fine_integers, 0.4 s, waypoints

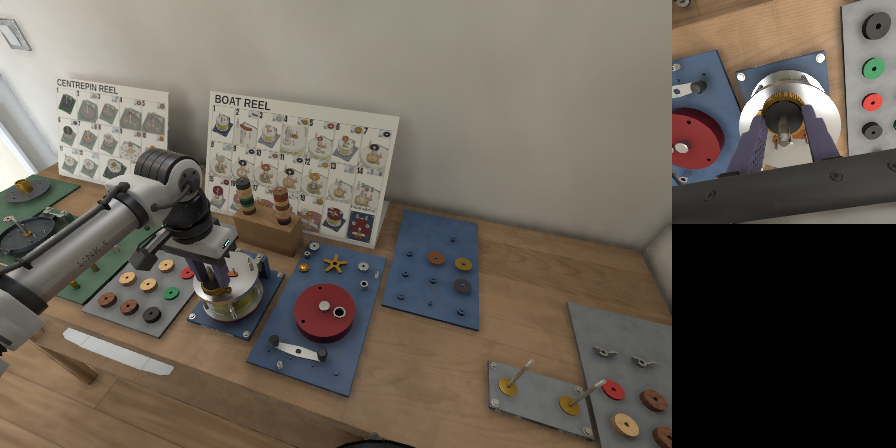R 526 355 128, 0 0 -100, 0 100 0, 37. Base. Head 18 43. Camera 249 26 602, 70 23 -68, 31 -95 0
52644,35460,12773,39,-31414,11,3724,0,0,0,3150,7493

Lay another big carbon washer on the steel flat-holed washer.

52658,35452,12770,38,-31409,29,5224,-12,13,0,3127,7500
